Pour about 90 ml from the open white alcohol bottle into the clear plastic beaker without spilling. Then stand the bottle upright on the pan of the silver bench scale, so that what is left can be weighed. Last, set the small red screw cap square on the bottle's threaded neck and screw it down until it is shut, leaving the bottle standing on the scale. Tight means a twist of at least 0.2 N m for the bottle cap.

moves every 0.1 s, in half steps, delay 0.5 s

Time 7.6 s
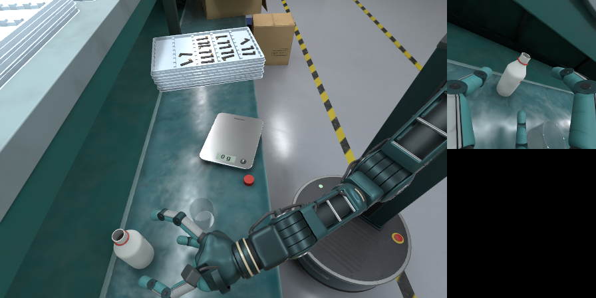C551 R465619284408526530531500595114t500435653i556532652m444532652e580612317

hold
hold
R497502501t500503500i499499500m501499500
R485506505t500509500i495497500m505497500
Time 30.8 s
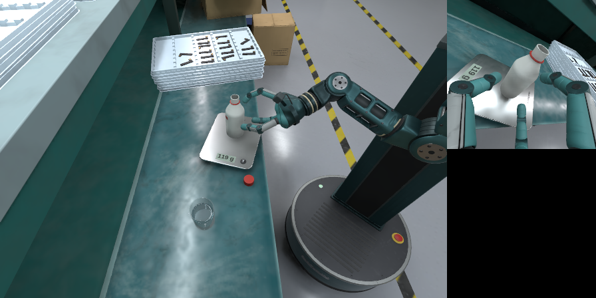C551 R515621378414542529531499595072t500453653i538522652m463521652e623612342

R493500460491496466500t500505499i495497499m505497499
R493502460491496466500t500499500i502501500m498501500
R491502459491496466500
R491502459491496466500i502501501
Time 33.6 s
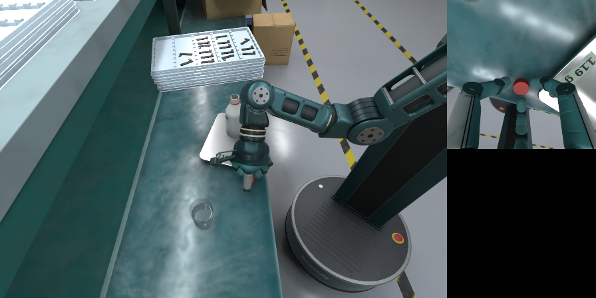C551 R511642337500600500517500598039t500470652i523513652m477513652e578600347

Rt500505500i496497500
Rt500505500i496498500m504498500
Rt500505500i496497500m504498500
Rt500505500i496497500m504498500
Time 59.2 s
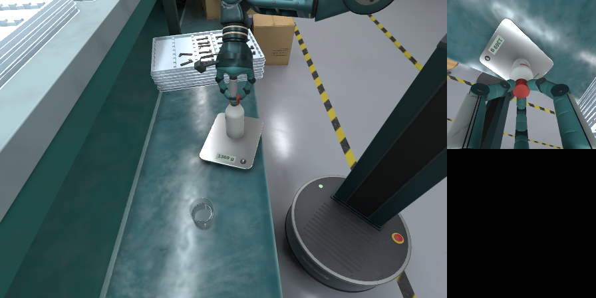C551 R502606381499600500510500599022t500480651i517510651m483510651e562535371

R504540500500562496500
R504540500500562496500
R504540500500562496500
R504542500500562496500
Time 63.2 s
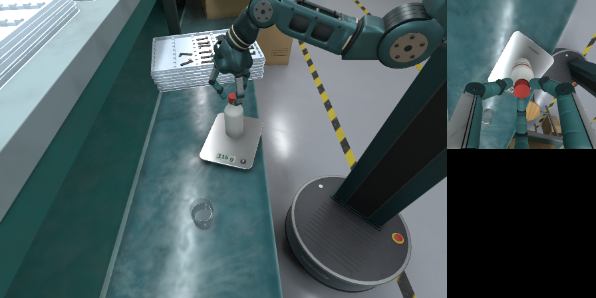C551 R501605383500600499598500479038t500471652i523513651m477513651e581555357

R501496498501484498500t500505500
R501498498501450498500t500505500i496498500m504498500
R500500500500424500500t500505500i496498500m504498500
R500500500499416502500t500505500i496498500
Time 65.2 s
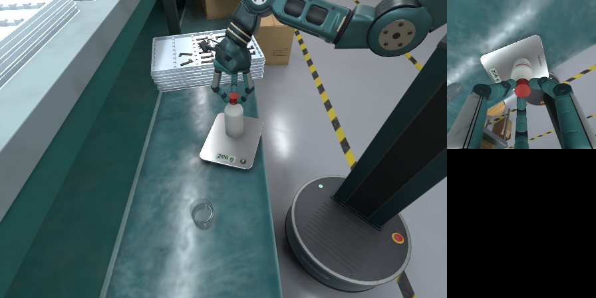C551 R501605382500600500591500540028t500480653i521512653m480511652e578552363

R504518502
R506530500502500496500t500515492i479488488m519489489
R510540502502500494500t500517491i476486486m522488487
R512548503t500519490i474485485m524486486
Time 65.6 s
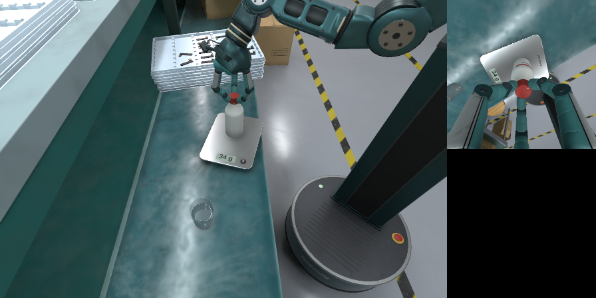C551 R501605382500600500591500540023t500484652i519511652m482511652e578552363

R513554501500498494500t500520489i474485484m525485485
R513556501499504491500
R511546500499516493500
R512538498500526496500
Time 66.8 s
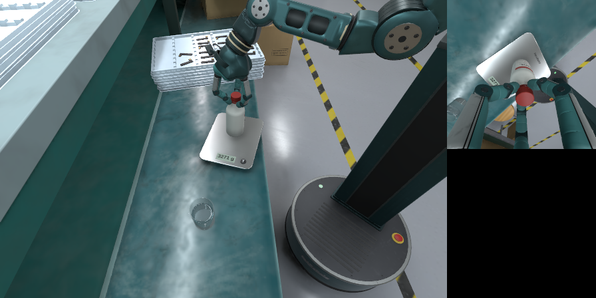C551 R502609383502600502598498518020t500487649i518511651m481511650e578553361

hold
hold
R506522496498500499500t500509495i484491492m515491493
R503508499t500501500i498499500m502499500
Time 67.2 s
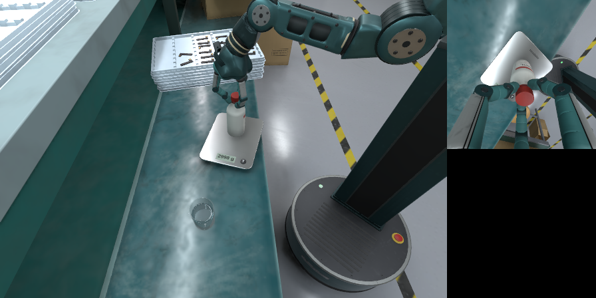C551 R502609383502600501600498492020t500487649i518511651m481511650e579554358

R500504500500500500500t500499500i501500500m499500500
R500500500t500498500i502501500m499501500
R502498501t500498500i502501500m498501500
R502494501t500497500i502501500m498501500
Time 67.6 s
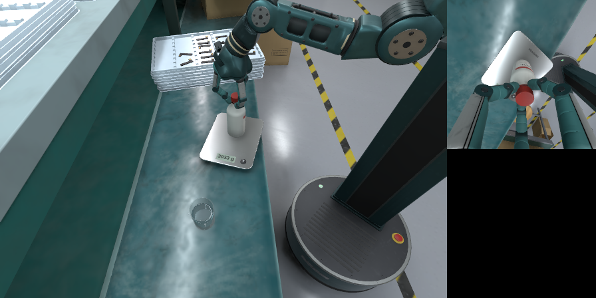C551 R502609383503600501599497489020t500487649i518511651m482511650e579554358

R500480500t500488501i508504500m492505500
R501462498502498501500t500481502i512507501m487507501
R508444497504492506500t500478502i516509501m483510501
R518438493503486512500t500478501i517510500m482510501
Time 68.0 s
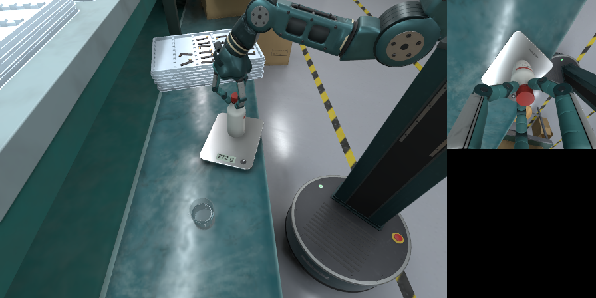C551 R502609383503600501599497490024t500485650i520511651m480512651e580554358

R533448488506482518500t500480500i517510500m483510500
R545460486507480518500t500487500i510506500m490506500
R552470485507478518500m496502500
R551476482507478518500
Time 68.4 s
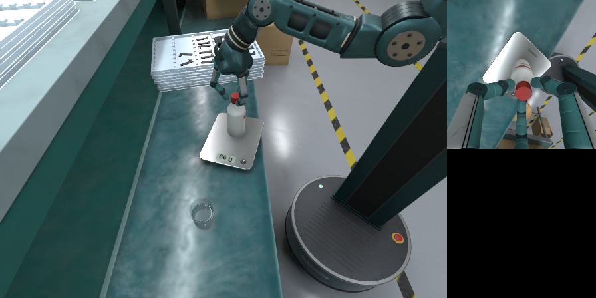C551 R502605383503600501599497490042t500474651i526515652m473515651e580554358

R544480484505484515500
R536484487502490510500t500499500
R520492493
R505498498500498500500
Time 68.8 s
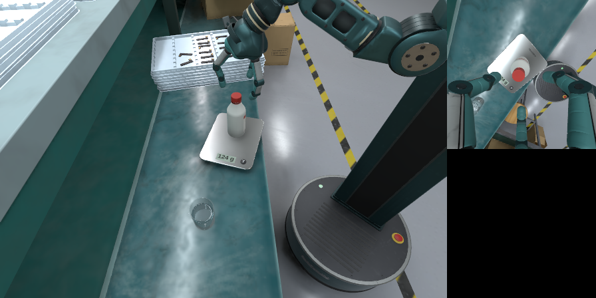C551 R509593381490599505599510503087t500449652i545526652m454527652e590560356

hold
R499502502
hold
hold
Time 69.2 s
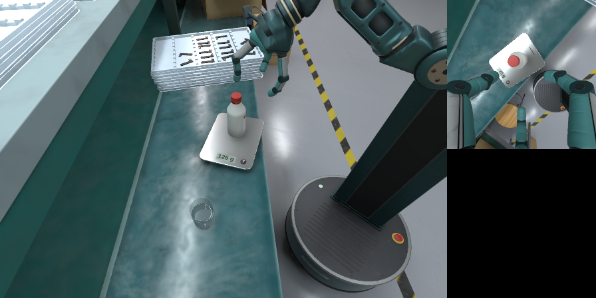C551 R518588378478597507596521516090t500447652i546526652m454527652e602564352

hold
hold
hold
hold
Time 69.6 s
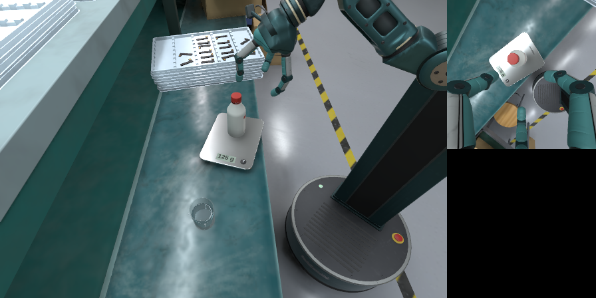C551 R519588378477597507596521517090t500447652i546526652m454527652e603564352

hold
hold
hold
hold
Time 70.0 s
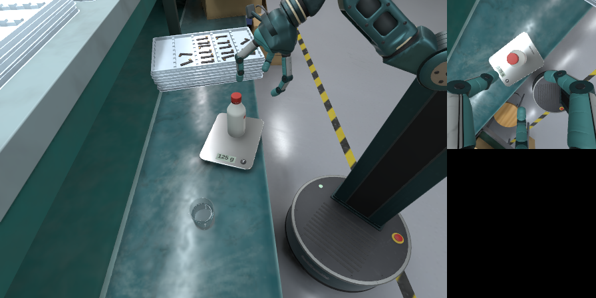C551 R519588378478597507596521517090t500447652i546526652m454527652e603564352

hold
hold
hold
hold
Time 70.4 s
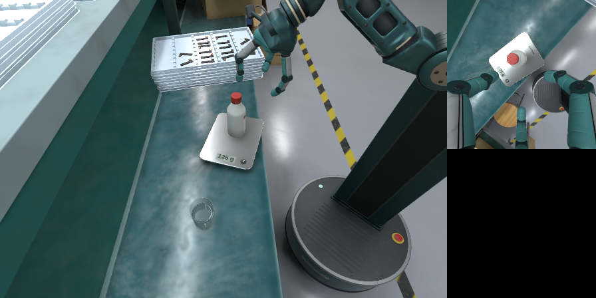C551 R519588378478597507596521517090t500447652i546526652m454527652e603564352

hold
hold
hold
hold
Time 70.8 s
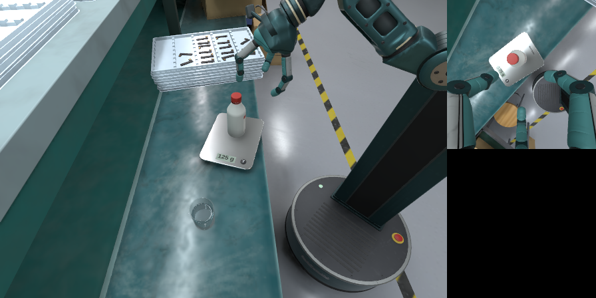C551 R519588378478597507596521517090t500447652i546526652m454527652e603564352

done
